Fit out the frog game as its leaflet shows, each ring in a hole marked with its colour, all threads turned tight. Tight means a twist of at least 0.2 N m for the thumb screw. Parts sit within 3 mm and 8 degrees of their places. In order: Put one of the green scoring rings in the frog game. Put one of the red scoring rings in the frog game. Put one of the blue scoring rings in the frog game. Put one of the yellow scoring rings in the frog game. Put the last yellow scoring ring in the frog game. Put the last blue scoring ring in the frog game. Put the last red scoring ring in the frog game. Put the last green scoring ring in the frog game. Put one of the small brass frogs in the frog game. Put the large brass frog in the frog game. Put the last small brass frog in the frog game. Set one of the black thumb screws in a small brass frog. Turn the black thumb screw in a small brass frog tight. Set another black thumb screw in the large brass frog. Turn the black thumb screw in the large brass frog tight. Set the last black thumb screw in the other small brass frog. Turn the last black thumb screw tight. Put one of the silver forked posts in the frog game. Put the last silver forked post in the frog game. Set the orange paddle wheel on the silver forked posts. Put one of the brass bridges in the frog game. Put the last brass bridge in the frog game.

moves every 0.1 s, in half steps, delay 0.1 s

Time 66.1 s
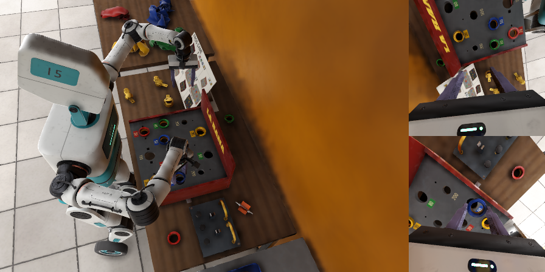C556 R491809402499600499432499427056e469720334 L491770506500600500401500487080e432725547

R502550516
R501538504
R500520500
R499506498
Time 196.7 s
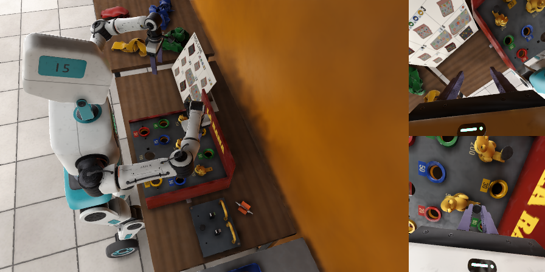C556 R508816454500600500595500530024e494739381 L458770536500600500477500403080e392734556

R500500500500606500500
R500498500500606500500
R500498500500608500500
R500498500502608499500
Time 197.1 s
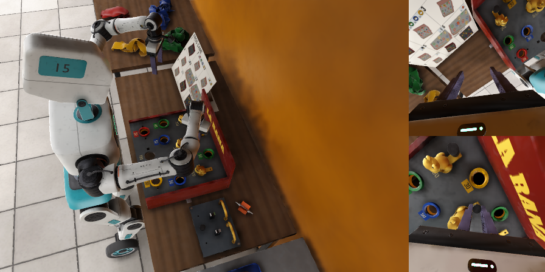C556 R508816454500600500587500451024e494738381 L458770536500600500477500403080e392734556

R500498500502608499500
R500498500501608502500
R500498500501608502500
R500498500501608502500
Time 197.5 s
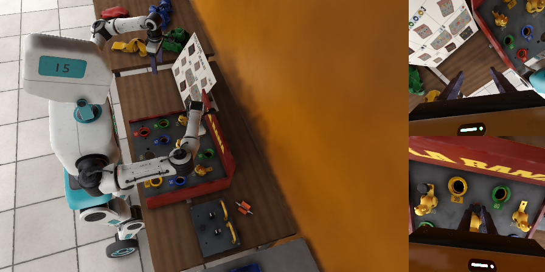C556 R508816454500600500523500403024e494737381 L458770536500600500477500403080e392734556

R500498500500608500500
R500498500500608500500
R500498500500606500500
R500498500500606500500
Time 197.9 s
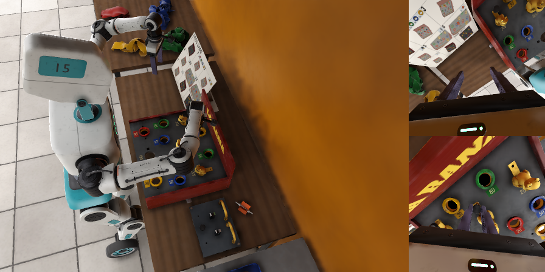C556 R508816454500600500436500423024e494735382 L458770536500600500477500403080e392734556

R500498500500608500500e497484502
R500498500500608500500
R500498500500584500500
R500498500500540500500
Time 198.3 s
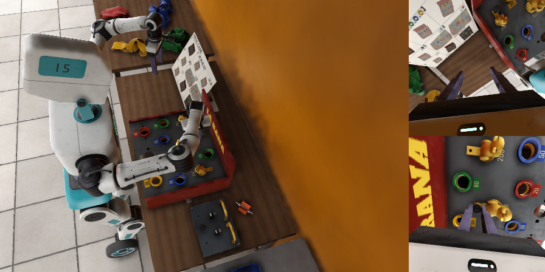C556 R508816454500600500402500482024e493733382 L458770536500600500477500403080e392734556

hold
hold
R500498500500500500510
R500498500500500500508
hold
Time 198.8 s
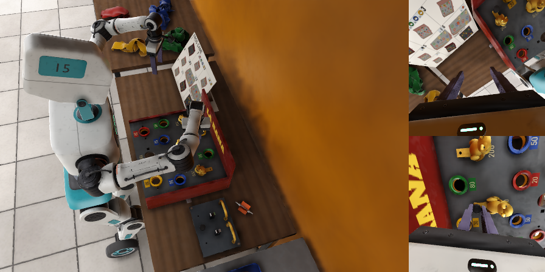C556 R508816454500600500400500492024e493732382 L458770536500600500477500403080e392734556

hold
R500500500500492500500
R500500500500454500500
R500502500500414500500
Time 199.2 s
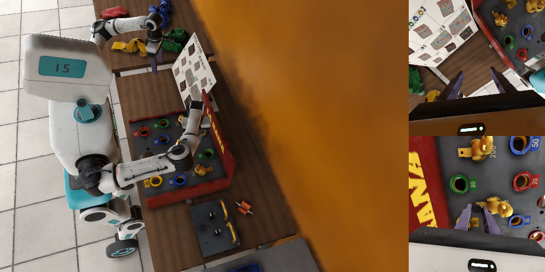C556 R508816454500600500401500485032e493732382 L458770536500600500477500403080e392734556

R500502500500396500500
R499500498500392500500
R500500500500392500500
R500500500502392499500
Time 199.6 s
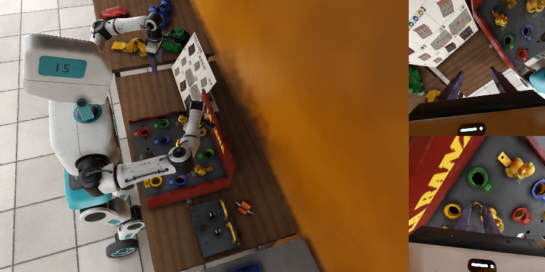C556 R508816454500600500441500419032e494735382 L458770536500600500477500403080e392734556

R500500500502392499500
R500500500499392498500
R500500500499394498500
R498500501500394500500
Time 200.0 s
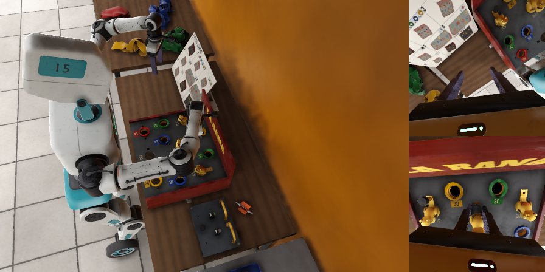C556 R508816454500600500519500402032e494737381 L458770536500600500477500403080e392734556

R500500500500392500500
R500500500500392500500
R500500500500392500500e500500500
R500500500500392500500
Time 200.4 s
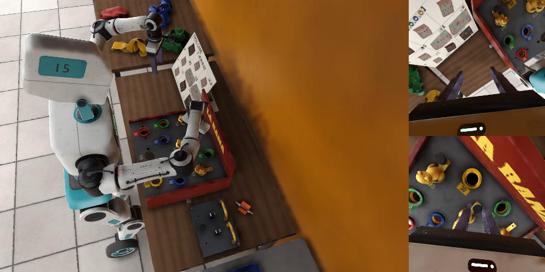C556 R508816454500600500585500447032e494738381 L458770536500600500477500403080e392734556

R500500500502394499500
R500502500500394500500
R500500500500392500500
R500500500500392500500
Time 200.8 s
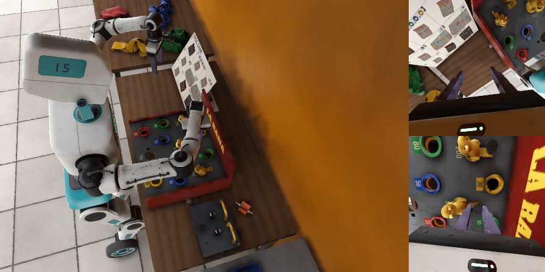C556 R508816454500600500597500526032e494739381 L458770536500600500477500403080e392733556

R502500499499392498500
R500500500499392498500
R498500501500392500500
R500500500500394500500
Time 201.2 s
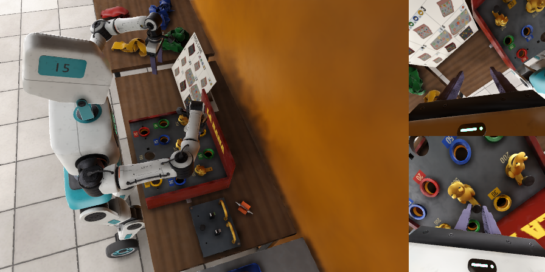C556 R508816454500600500546500589032e494740381 L458770536500600500477500403080e392733556

R502500499500394500500
R500500500500392500500
R500500500500392500500
R500500500499392498500
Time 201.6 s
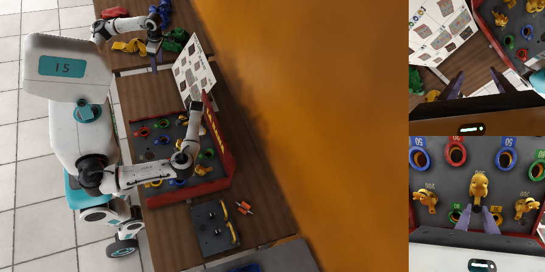C556 R508816454500600501467499594032e495742380 L458770536500600500477500403080e392733556

R500500500499392498500
R498500501500400500500
R500500500500440500500
R502500499500480500500
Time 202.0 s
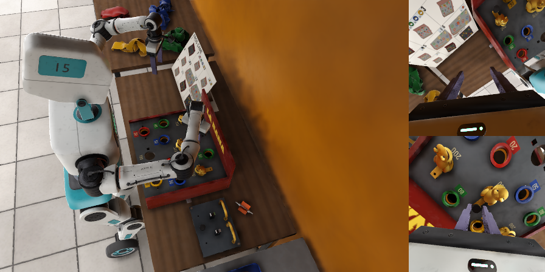C556 R508816454500600501411500546032e495742380 L458770536500600500477500403080e392733556

R500500500
R500500500500500500468
hold
hold
hold
